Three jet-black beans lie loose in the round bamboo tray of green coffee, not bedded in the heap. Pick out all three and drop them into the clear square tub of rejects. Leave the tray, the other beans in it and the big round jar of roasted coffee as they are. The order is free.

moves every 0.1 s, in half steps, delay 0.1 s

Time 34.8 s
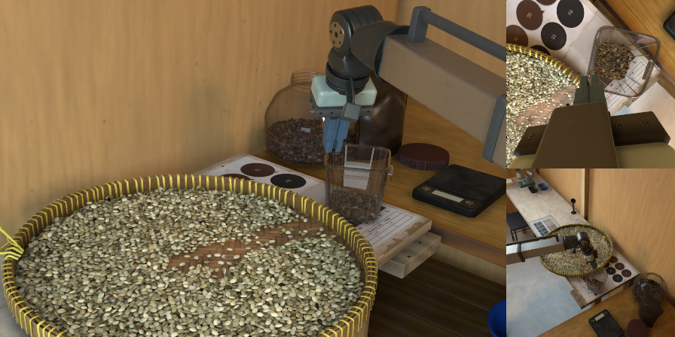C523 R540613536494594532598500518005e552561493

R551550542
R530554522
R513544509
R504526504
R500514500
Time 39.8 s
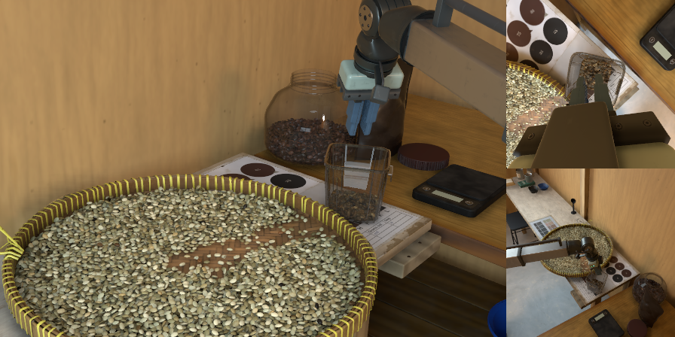C523 R550605544494595532598500518015e563557502

R500440500500500500540
R500468500500500500540
R500488500500500500534
hold
hold
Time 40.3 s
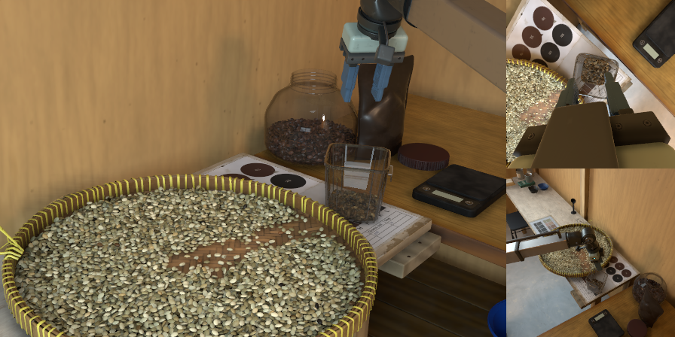C523 R550593544494595532598500518048e563544503

hold
hold
hold
hold
hold
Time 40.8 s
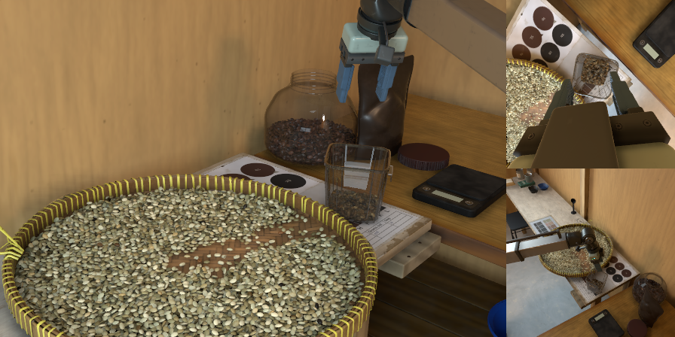C523 R550593544494595532598500518060e563544503

hold
hold
hold
hold
hold
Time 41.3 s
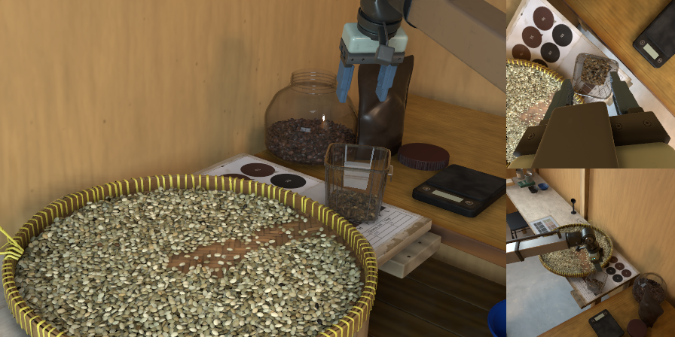C523 R550593544494595532598500518060e563544503

hold
hold
hold
hold
hold
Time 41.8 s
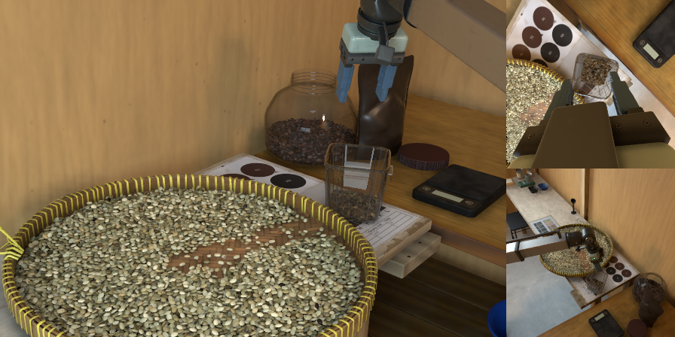C523 R550593544494595532598500518060e563544503

hold
hold
hold
hold
hold
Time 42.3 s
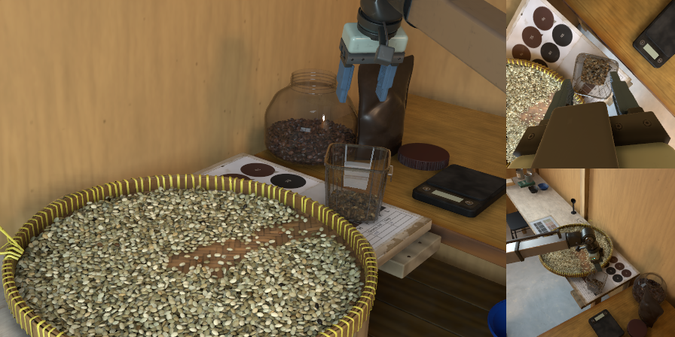C523 R550593544494595532598500518060e563544503

hold
hold
hold
hold
hold
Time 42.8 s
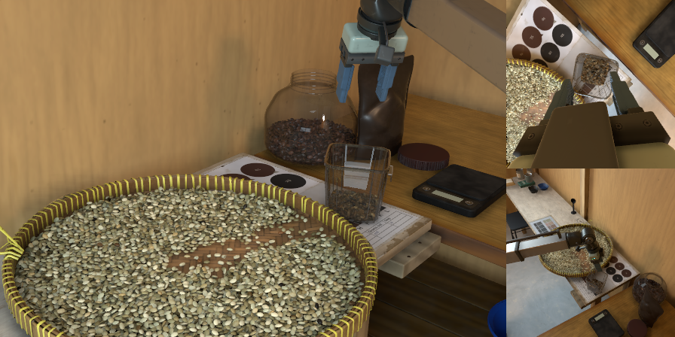C523 R550593544494595532598500518060e563544503

hold
hold
hold
hold
hold
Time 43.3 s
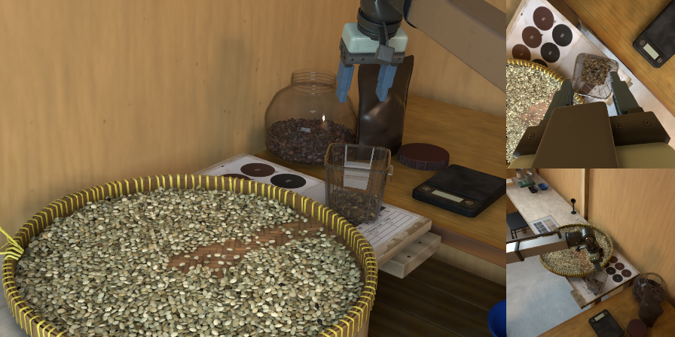C523 R550593544494595532598500518060e563544503

hold
hold
hold
hold
hold
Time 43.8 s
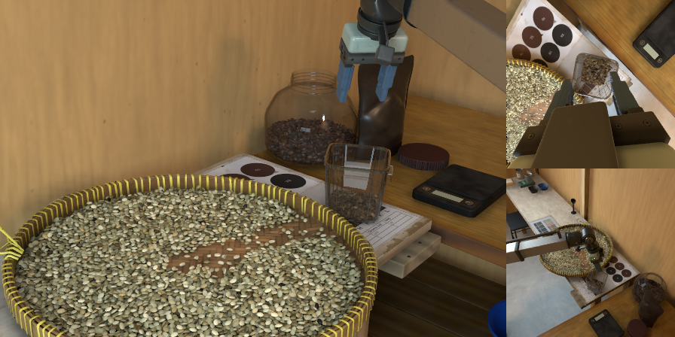C523 R550593544494595532598500518060e563544503

hold
hold
hold
hold
hold
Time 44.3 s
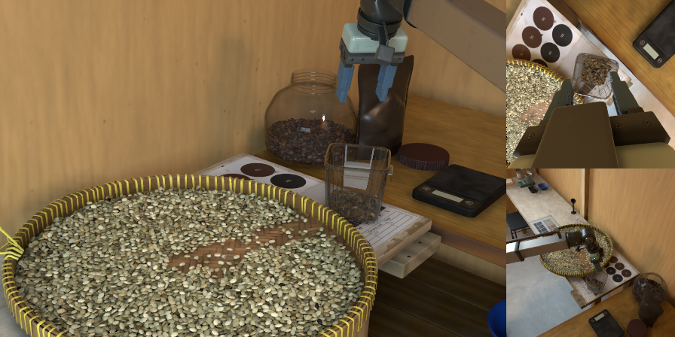C523 R550593544494595532598500518060e563544503

hold
hold
hold
hold
hold
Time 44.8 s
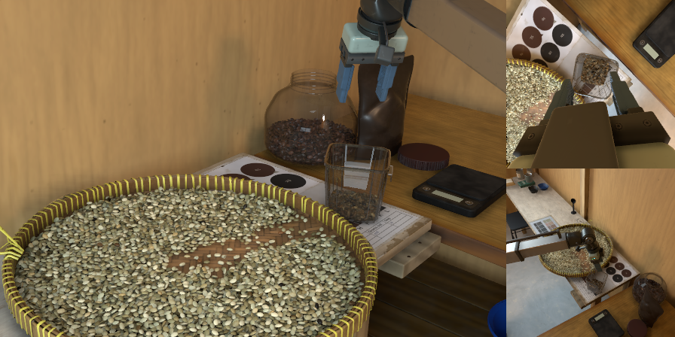C523 R550593544494595532598500518060e563544503

hold
hold
hold
hold
hold
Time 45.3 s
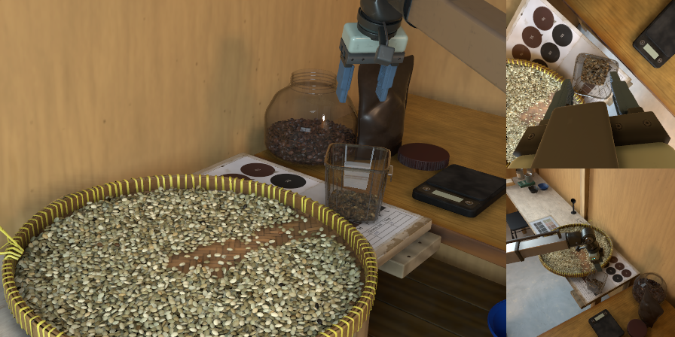C523 R550593544494595532598500518060e563544503

hold
hold
hold
hold
hold
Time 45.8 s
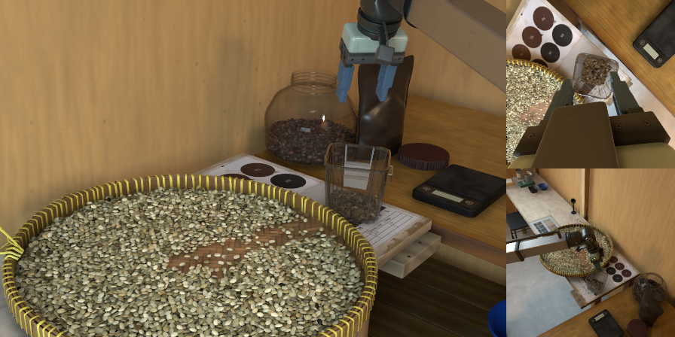C523 R550593544494595532598500518060e563544503

hold
hold
hold
hold
hold
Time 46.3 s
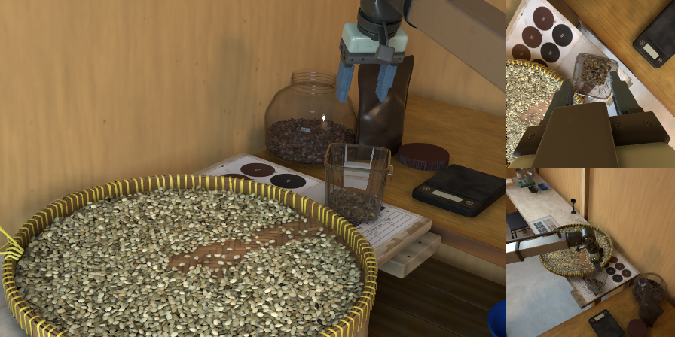C523 R550593544494595532598500518060e563544503

hold
hold
hold
hold
hold
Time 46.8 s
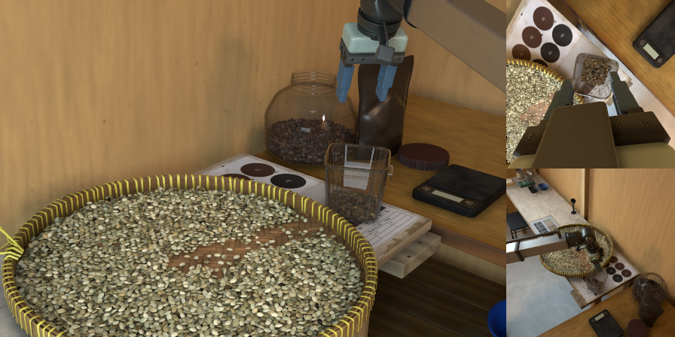C523 R550593544494595532598500518060e563544503

hold
hold
hold
hold
hold
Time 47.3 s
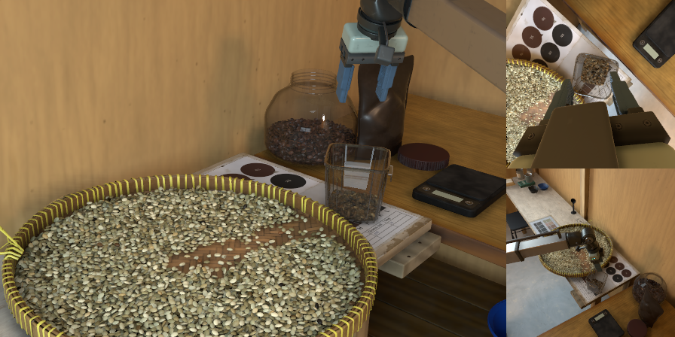C523 R550593544494595532598500518060e563544503

hold
hold
hold
hold
hold
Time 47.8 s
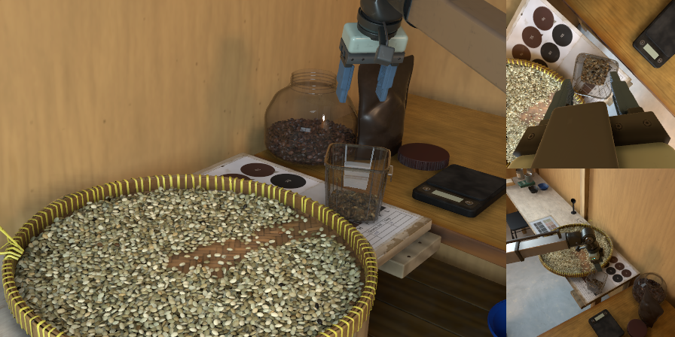C523 R550593544494595532598500518060e563544503

hold
hold
hold
hold
hold
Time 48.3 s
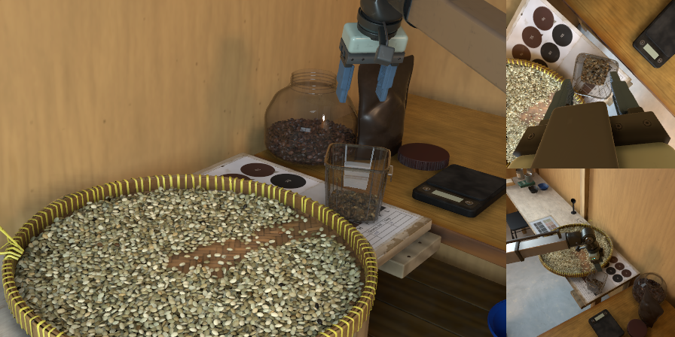C523 R550593544494595532598500518060e563544503

hold
hold
hold
hold
hold
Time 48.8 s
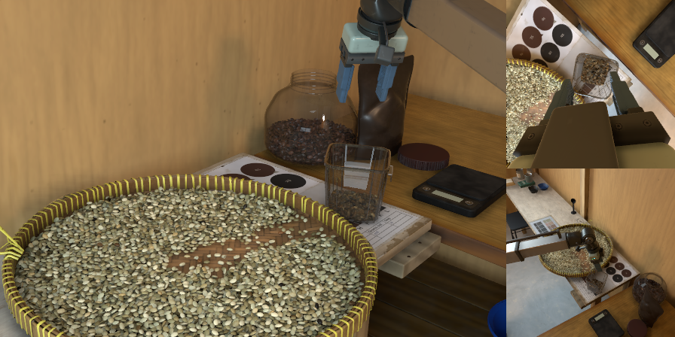C523 R550593544494595532598500518060e563544503

hold
hold
hold
hold
hold
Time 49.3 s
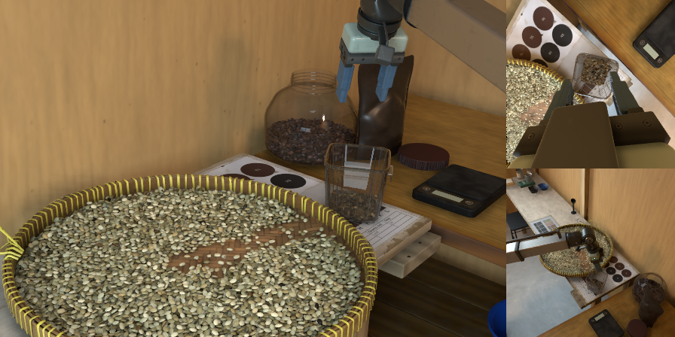C523 R550593544494595532598500518060e563544503

hold
hold
hold
hold
hold
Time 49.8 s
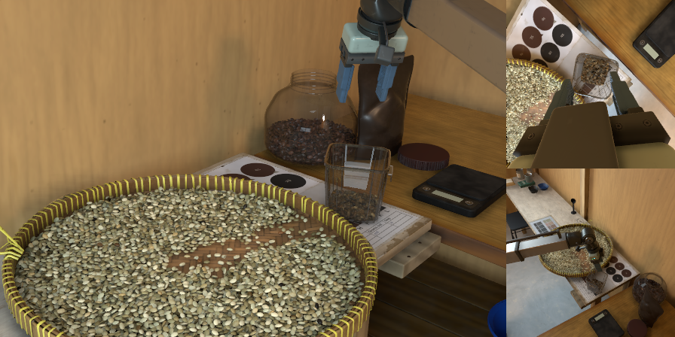C523 R550593544494595532598500518060e563544503

hold
hold
hold
hold
hold
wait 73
done
